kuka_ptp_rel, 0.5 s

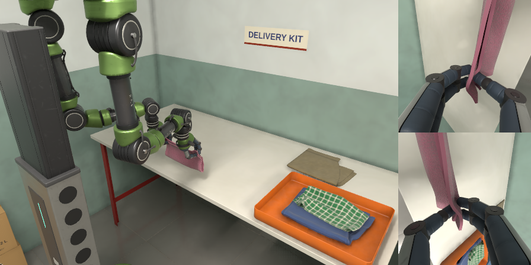R joints -16 -4 98 -1 -91 16, 522 -127 980, 68 0 -73, 73 0 68, 0, tips 0 -21 143, 12 -4 144, -12 -4 145. L joints -23 -2 95 -1 -91 23, 523 77 980, 68 0 -73, -73 0 -68, 0, tips 0 21 143, 12 4 144, -12 5 144. Torso joints 843. Base. Camera -444 -1011 1704, 67 60 -43, 66 -75 -2

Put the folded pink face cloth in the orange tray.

R: PTP_REL {A1 4.46, A2 -1.07, A3 4.26, A4 -0.01, A5 -3.56, A6 -4.88}
L: PTP_REL {A1 -3.74, A2 1.66, A3 1.46, A4 0.25, A5 -3.31, A6 3.76}
